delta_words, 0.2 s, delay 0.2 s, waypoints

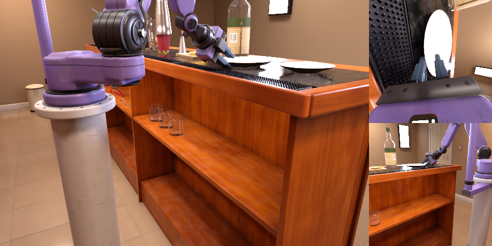R 138 100 915, 61 54 58, 40 -84 36, 24. Camera 1126, -1 32 95, 100 2 0

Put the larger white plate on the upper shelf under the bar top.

R right 9 away 8
